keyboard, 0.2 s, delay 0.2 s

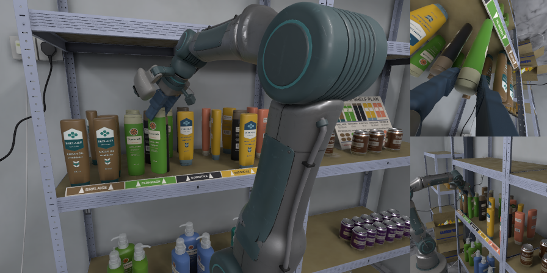R -169 91 712, -56 73 38, -52 5 -85, 39. Base. Camera 1333, 0 22 98, 100 -1 0

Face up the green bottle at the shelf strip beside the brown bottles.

> a3 w4 q8 x39
